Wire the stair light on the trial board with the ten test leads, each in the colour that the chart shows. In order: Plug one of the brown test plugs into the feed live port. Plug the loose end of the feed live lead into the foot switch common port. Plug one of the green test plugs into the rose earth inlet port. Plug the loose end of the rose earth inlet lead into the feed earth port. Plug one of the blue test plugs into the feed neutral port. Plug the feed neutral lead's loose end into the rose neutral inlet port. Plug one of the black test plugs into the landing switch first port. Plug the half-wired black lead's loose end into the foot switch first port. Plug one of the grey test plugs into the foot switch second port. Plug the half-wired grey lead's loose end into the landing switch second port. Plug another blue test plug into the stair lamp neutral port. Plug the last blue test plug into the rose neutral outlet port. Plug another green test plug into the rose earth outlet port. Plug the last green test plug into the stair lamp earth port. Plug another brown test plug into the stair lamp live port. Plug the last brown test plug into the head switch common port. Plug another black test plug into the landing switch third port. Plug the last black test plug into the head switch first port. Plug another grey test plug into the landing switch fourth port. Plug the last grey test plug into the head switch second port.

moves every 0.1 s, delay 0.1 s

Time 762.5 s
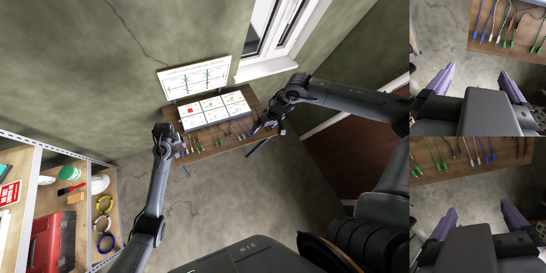C567 R577662332500600500595500532094e628564288 L460679310500600500595500531094e452644222 E482567

hold
R502501499499501500500
R511507495496504500500
R526515487490510501500
R542522477485517501500
R556527468481522502500
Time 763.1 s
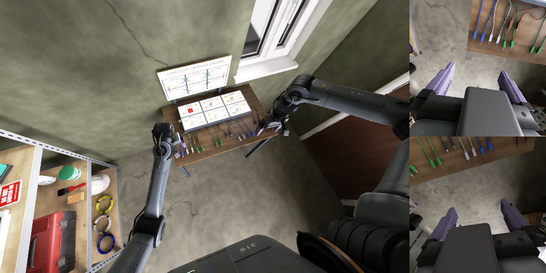C567 R591669324497598483599505512094e631567285 L460679310500600500595500531094e452644222 E482567

R564527460478527503500
R569523453478531503500
R569517450480533503500
R565511451482533503500
R558505456485531502500
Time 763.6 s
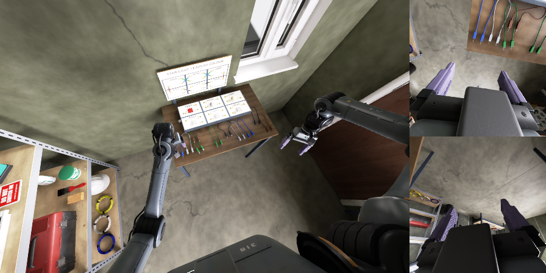C567 R627679299471585456587505451094e640573273 L460679310500600500595500531094e452644222 E482567

R549500464490526501500
R537497473493520500500
R523497483496512500500
R509499493499505500500
hold
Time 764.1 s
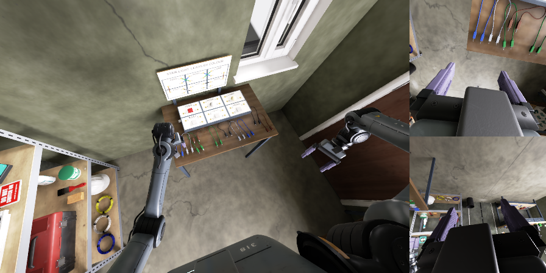C567 R641678288459581458571500430094e644573266 L460679310500600500595500531094e452644222 E482567

R500500501
R500500501
hold
B500500503
B500500510
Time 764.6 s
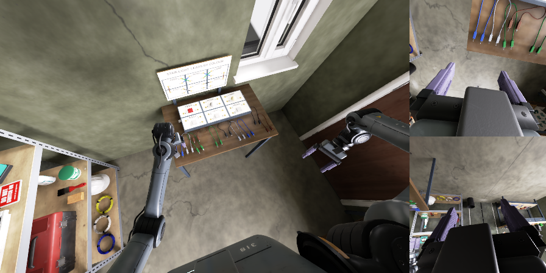C567 R641678288459581458571500430094e644573266 L460679310500600500595500531094e452644222 E482567

B500501518
B500501527
B500501536
B500502543
B500502550
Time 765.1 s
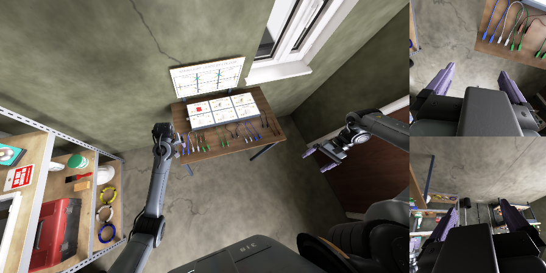C567 R641678288459581458571500430094e644573266 L460679310500600500595500531094e452644222 E482567

B500502557
B501503563
B501503568
B500503573
B500503576
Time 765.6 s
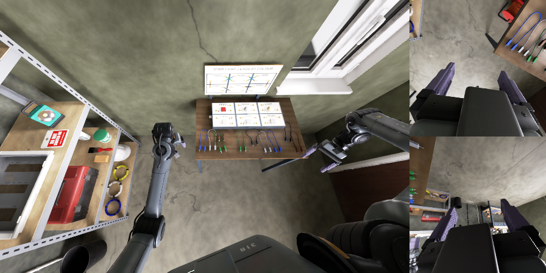C567 R641678288459581458572500430094e644573266 L460679310500600500595500531094e452644222 E482567

B501503578
B501503580
B500503581
B500503581
B501503579
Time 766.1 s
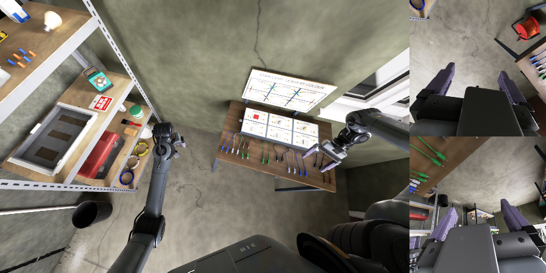C567 R641678288459581458572500430094e644573266 L460679310500600500595500531094e452644222 E482567

B501503577
B501503574
B500503570
B500503565
B500502559
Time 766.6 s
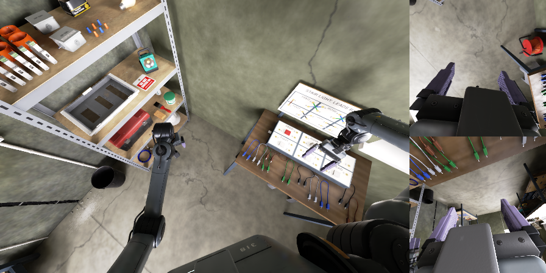C567 R641678288459581458572500430094e645573263 L460679310500600500595500531094e452644223 E482567

B501502552
B501502546
B500502538
B500501530
B500500522
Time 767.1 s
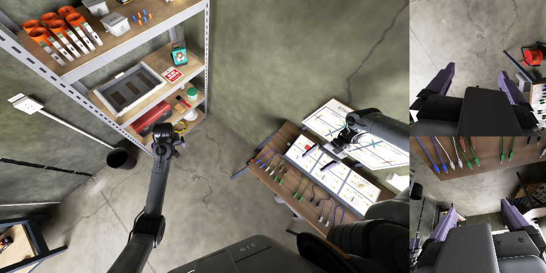C567 R641678288459581458572500430094e644573266 L460679310500600500595500531094e452644222 E482567

B500500513
hold
hold
hold
hold
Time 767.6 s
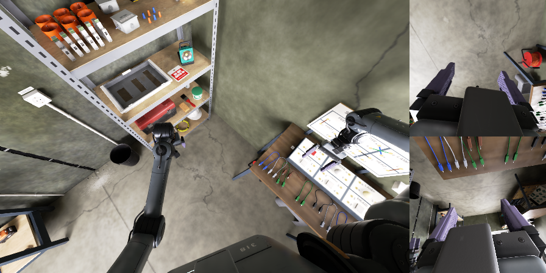C567 R641678288459581458572500430094e644573266 L460679310500600500595500531094e452644222 E482567

hold
E497499
E480496
E451491
E418485
E389479
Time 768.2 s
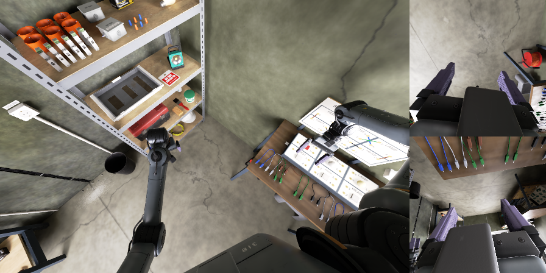C565 R630679311467581452582500443094e637574290 L448679301500600500588500547094e455644213 E472565

E374476
E373476
E388479
E417484
E452490
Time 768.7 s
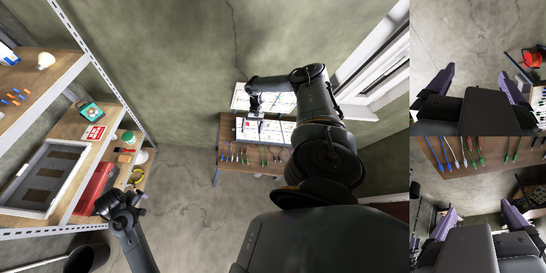C558 R561681371501581441600500503094e579576357 L419681255500600500543500590094e477646188 E436558

hold
hold
hold
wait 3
R500501500 L500501500
R500505500e500505500 L500505500e500505500
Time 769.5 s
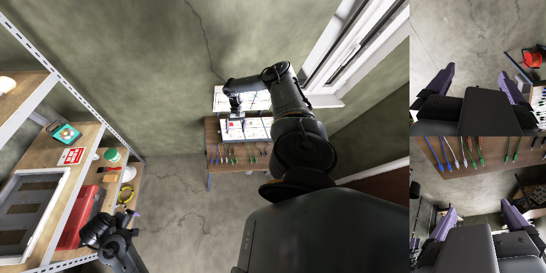C557 R550681375506581442599500511094e569576362 L418682248500600500536500593094e480647186 E431557

R500512500e500512500 L500512500e500512500
R500518500e500518500 L500518500e500518500
R500523500e498521500 L500523500e501521500
R500526500e497523500 L500526500e501522500
R500523500e499522500 L500523500e501521500
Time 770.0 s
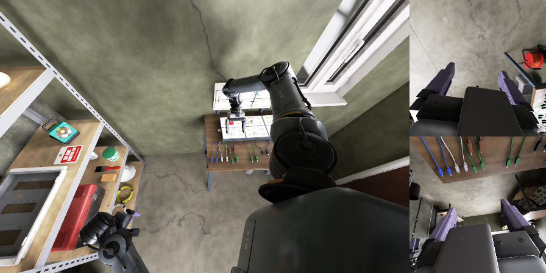C557 R550682375506581442599500511094e568578363 L418683248500600500536500593094e481648186 E431557

R501520500e501520500 L500520500e500520500
R500520500e501520500 L500520500e500520499
R500520500e501520500 L500520500e500520499
R500520500e500520500 L500519500e500520500
R500519500e501519500 L500519500e500520500
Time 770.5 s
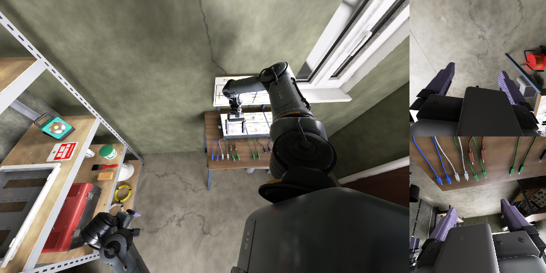C557 R550683375506581442599500511094e568578363 L418684248500600500536500593094e481648186 E431557

R500519500e501520500 L500519500e500520500
R500518500e501519500 L500518500e500520500
R500514500e503518500 L500514500e499520500
R500507500e503511499 L500507500e499512500
Le499503500
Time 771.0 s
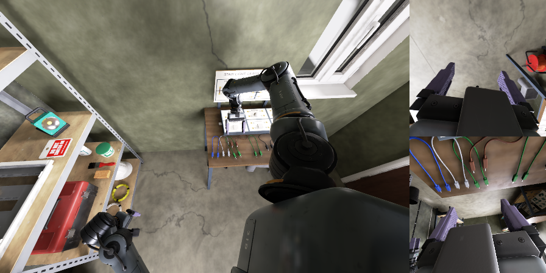C557 R550681374506581442599500511094e569576362 L418681248500600500536500593094e480647186 E431557

hold
hold
hold
R500510501500500500460
R499518501500500500460
